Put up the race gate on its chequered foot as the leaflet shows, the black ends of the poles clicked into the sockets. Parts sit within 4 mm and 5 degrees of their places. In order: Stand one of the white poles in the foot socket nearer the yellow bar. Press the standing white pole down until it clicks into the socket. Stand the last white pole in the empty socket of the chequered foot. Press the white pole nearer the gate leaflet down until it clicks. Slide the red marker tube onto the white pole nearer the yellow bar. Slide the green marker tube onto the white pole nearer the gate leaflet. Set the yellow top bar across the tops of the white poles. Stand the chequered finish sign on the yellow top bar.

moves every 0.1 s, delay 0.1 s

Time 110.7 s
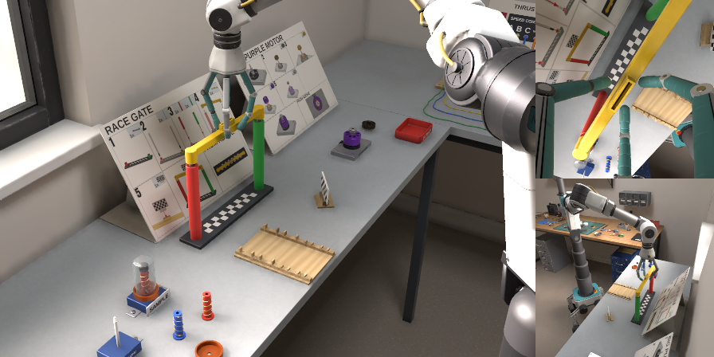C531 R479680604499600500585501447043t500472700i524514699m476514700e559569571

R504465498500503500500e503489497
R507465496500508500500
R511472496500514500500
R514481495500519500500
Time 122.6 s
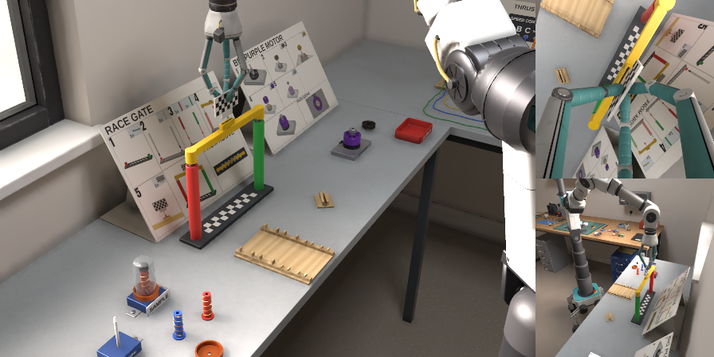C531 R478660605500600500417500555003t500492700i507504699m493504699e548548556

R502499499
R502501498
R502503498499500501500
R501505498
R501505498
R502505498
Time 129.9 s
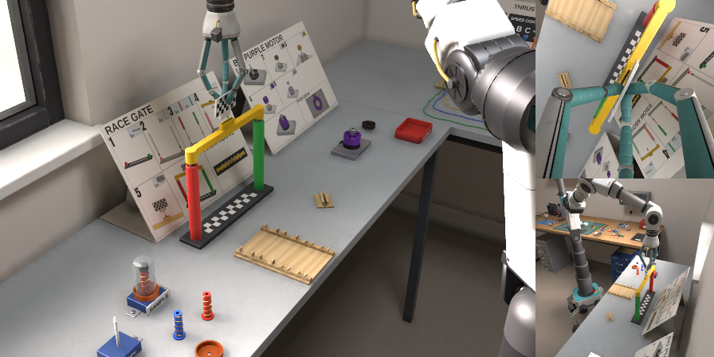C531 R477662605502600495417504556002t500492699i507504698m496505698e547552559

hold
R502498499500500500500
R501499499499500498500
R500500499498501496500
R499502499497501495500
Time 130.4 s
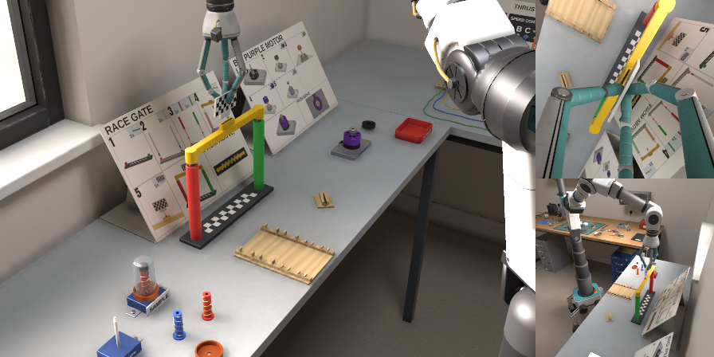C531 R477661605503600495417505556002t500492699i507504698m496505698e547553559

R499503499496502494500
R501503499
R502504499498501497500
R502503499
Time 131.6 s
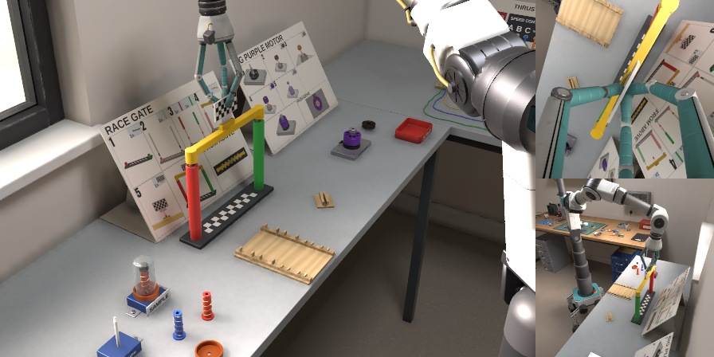C531 R477664605510599490419514557002t500492699i507504698m496505698e543560561

hold
R501497498
R501496498500501500500
R502496497501503500500
R503497497501504500500
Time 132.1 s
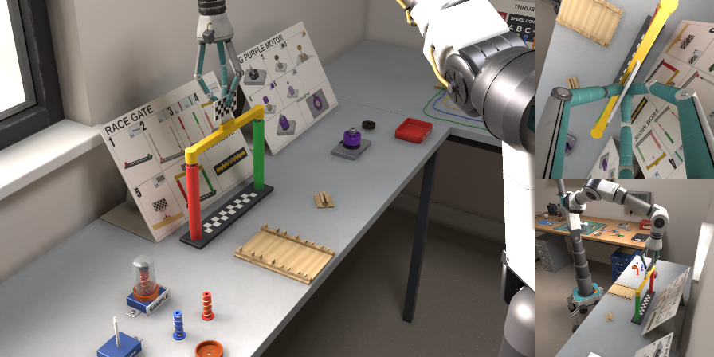C531 R477664605510599490420514558002t500492699i507504698m496505698e543560561

hold
hold
hold
hold
R503499498
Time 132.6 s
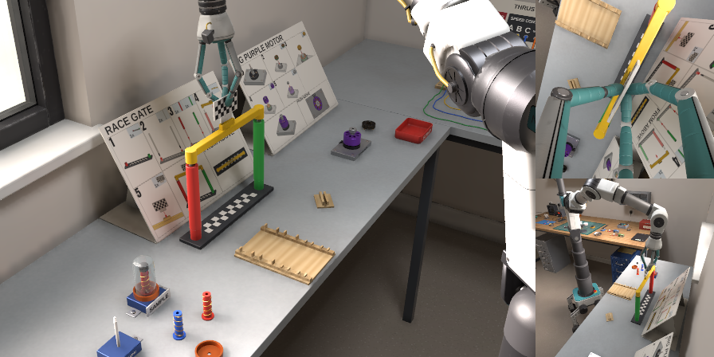C531 R477663605510599491422514561002t500492699i507504698m496505698e543559561

hold
R503499499
hold
hold
hold
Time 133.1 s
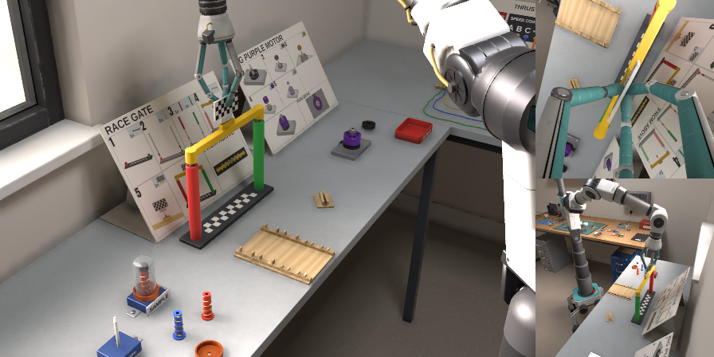C531 R477664605510599491422514561002t500492699i507504698m496505698e543559561

hold
R503499498
hold
R503500498
R502500498
R502501498
R502501498
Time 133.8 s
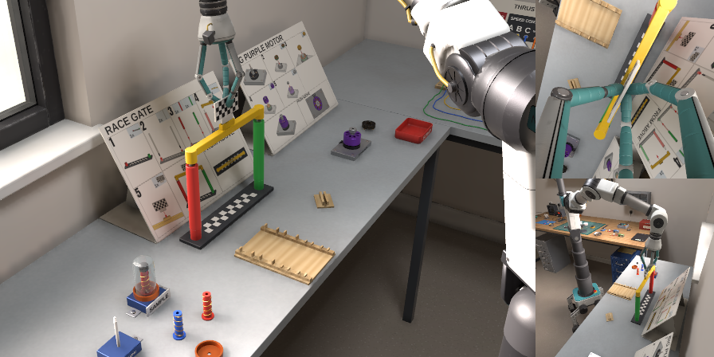C531 R478664605510599491422514561002t500492699i507504698m496505698e543559561

R502502498
R503498499
hold
hold
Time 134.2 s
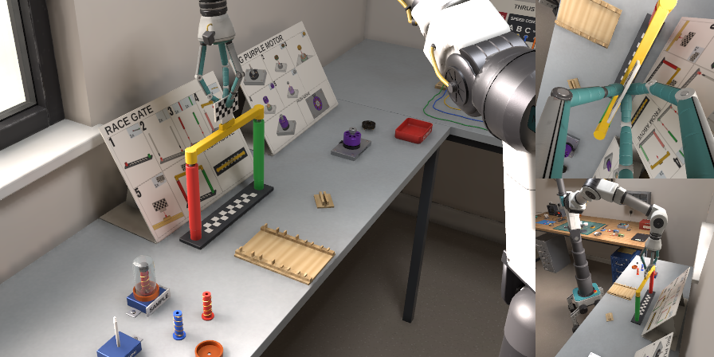C531 R478664605510599491422513561002t500492699i507504698m496505698e543560561

R502499498
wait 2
R502498498
R501497498
R501496498
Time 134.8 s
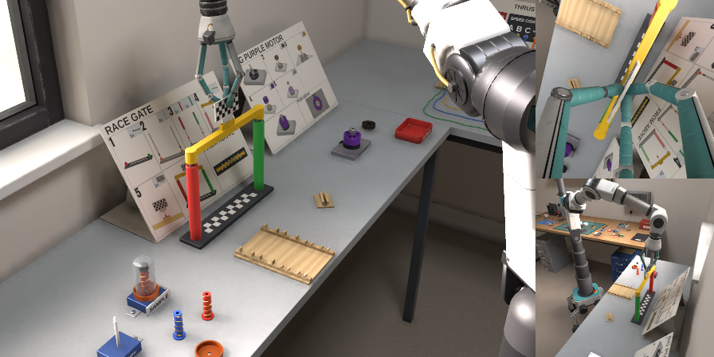C531 R478664605510599491422514561002t500492699i507504698m496505698e543560561

hold
R501497499
hold
R502499498
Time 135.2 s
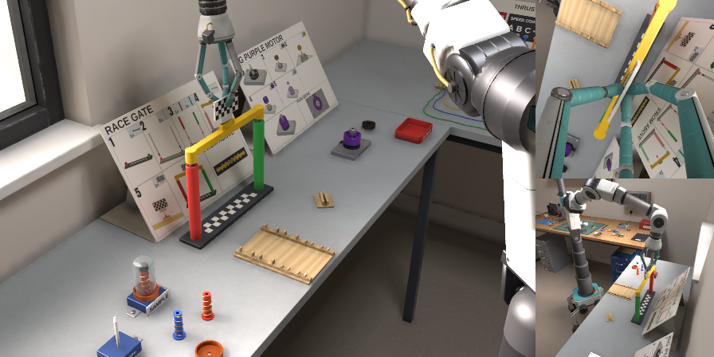C531 R477664605510599491422514561002t500492699i507504698m495505698e543560561

R502500498
hold
hold
hold
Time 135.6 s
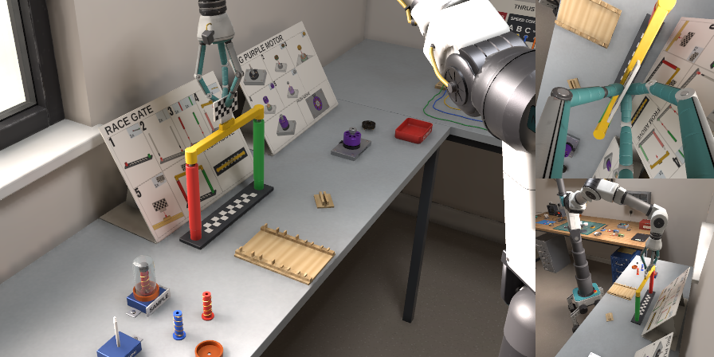C531 R477664605510599491422514561002t500492699i507504698m495505698e543560561

hold
R503499498
hold
hold
hold
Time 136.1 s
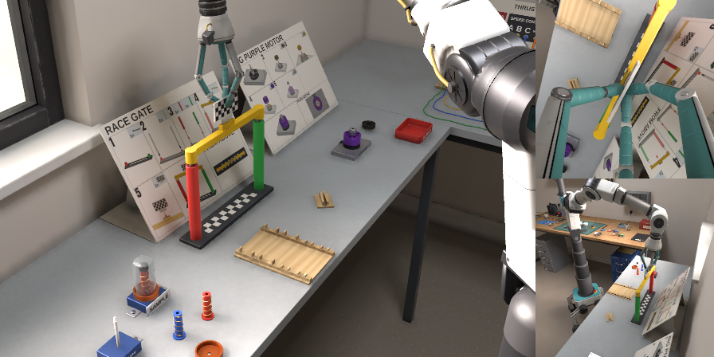C531 R477664605510599491422514561002t500492699i507504698m495505698e543560561

hold
hold
R503499498
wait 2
R503499498
hold
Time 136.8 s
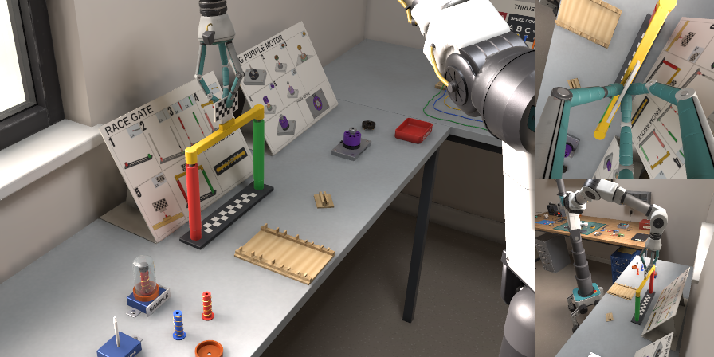C531 R478664605510599491422514561002t500492699i507504698m496505698e543560561

hold
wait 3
R503499498
hold
hold
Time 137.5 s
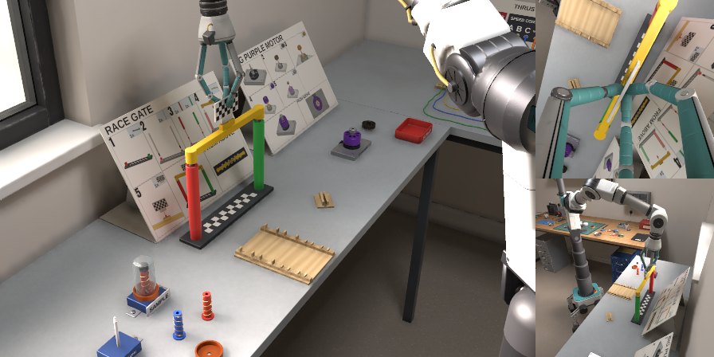C531 R478664605510599491422514561002t500492699i507504698m496505698e543559561

R503499498
hold
hold
hold
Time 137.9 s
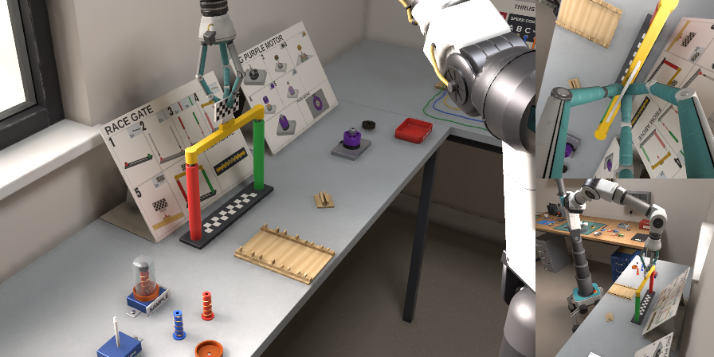C531 R478664605510599491422514561002t500492699i507504698m495505698e544559561

R502498498
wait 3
R501499498
R501501499
R501502499
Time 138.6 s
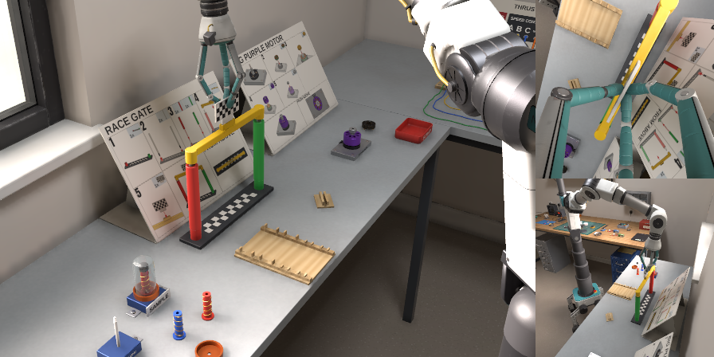C531 R478664604510599491422514561002t500492699i507504698m495505698e544559561

R501503499
R501504499
R501504498
R502504498
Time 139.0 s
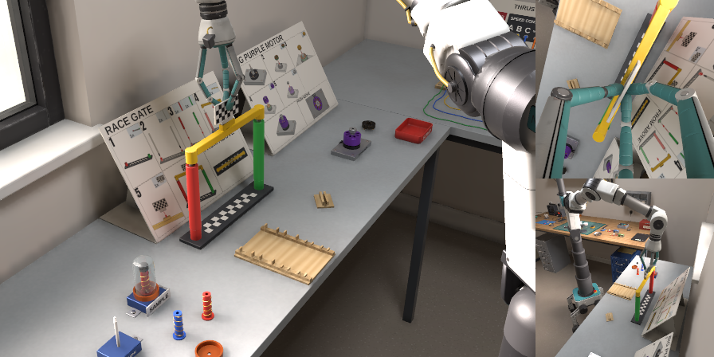C531 R478666605510599490422514561002t500492699i507504698m495505698e543560561

R502502498
R502501498
hold
hold
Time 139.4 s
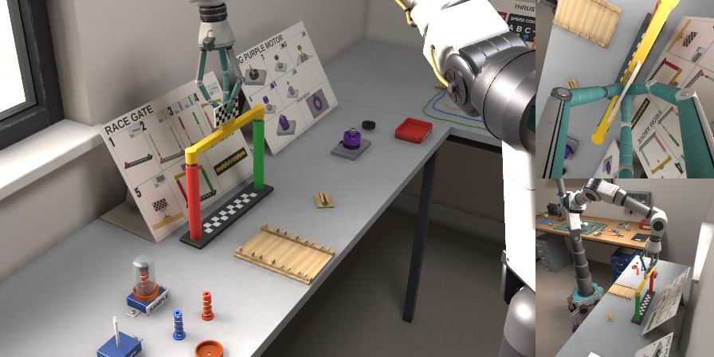C531 R478667605510599491422514561002t500492699i507504698m495505698e543561562

hold
Rt500501500i500500501m498500501
Rt500499500i500500501m501500500
Ri501500500m499500500
Rt500499499i502500499m498500499
Rt500498500i502501499m497501500
Rt500498500i503501500m497501500
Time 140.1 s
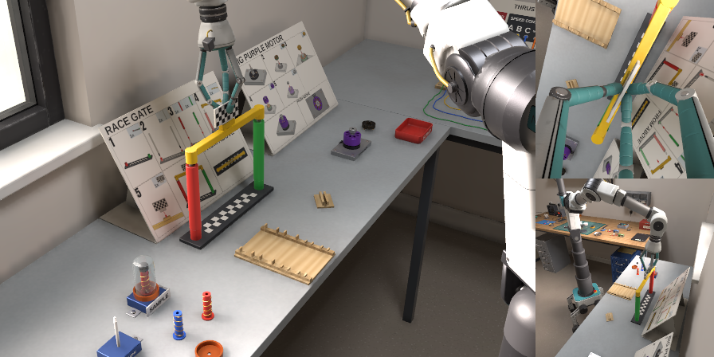C531 R477668605510599491422514561005t500490699i508505698m495506698e543561562

Rt500491500i508505501m492504501
Rt500486500i513507501m486506501
Rt500488500i512506501m487506501
Ri506503501
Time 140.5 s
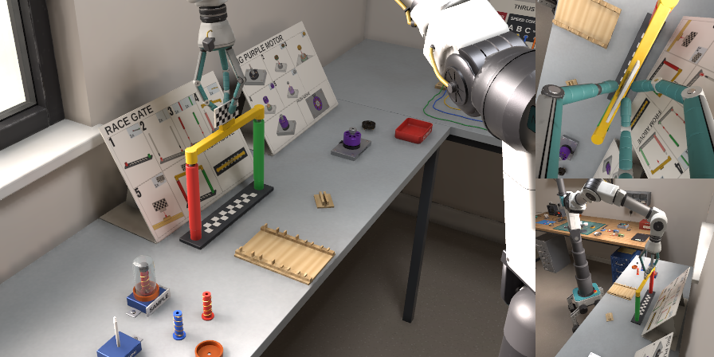C531 R478668605510599491422514561025t500480699i516510699m486510699e543561562

Rt500498500
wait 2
R502498499
Rm499500500
R501497499
R501494499
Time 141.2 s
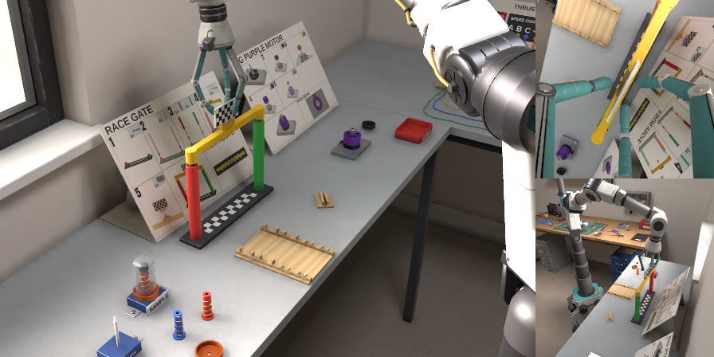C531 R477668605510599491422514561039t500474699i522513700m478513699e543562562

R500489499
R501479499
R501467498e497496497
R505459496e501488495
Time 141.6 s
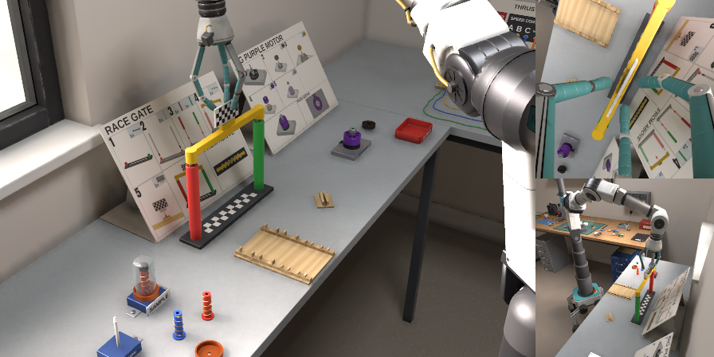C531 R477664605510599490422514561040t500474699i522513700m477513699e543561561

R512455492e508480494
R523459485e518472494
R535466478
R544474474e540468497
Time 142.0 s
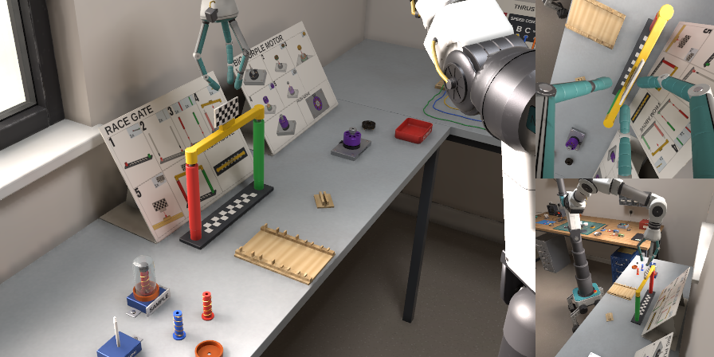C531 R481650603510599491421513561040t500474699i522513700m477513699e547552559

R547480472e544472498
R542485475e540481500
R533489481e531492504
R520492488e521502507
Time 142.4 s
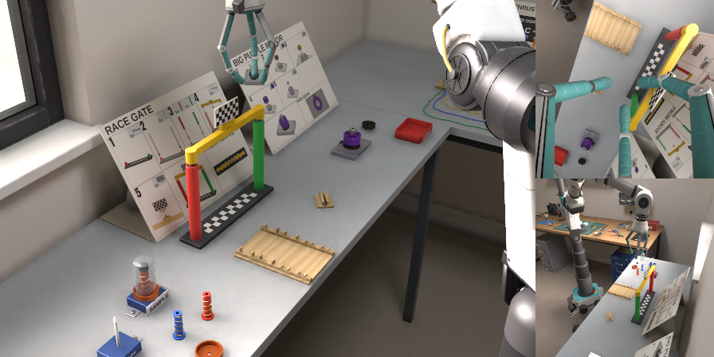C531 R493644595509599491421513560040t500474699i522513700m477513699e562539556

R510496494
hold
hold
hold
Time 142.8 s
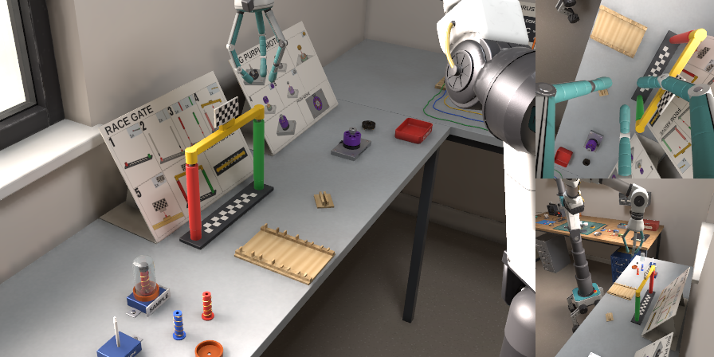C531 R498643592510599491422513561040t500474699i522513700m477513699e568538556

hold
hold
hold
hold
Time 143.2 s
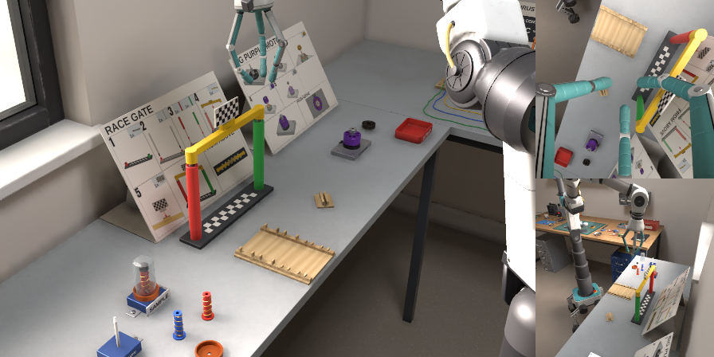C531 R498643592510599491422513561040t500474699i522513700m477513699e568538556

hold
hold
hold
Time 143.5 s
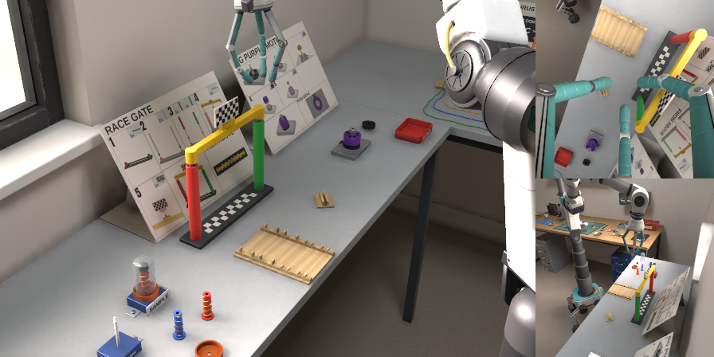C531 R498643592510599491422514560040t500474699i522513700m477513699e568538556

R502498499
done
